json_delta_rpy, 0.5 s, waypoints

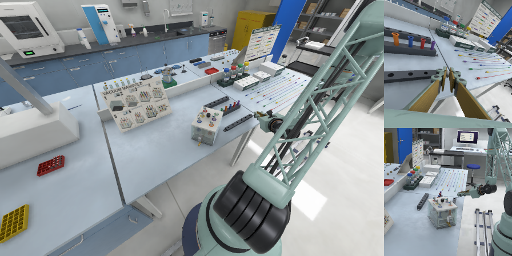R 401 -655 68, 75 -50 -44, -43 -87 26, 10. Base. Head -33 48. Camera 46 168 727, 57 -36 -74, -54 -84 0

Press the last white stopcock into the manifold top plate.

{"arm": {"position": {"x": 4.0, "y": 0.5, "z": 10.8}, "rotation": {"roll": -10.8, "pitch": 11.8, "yaw": 17.1}, "grip": 0.00}}
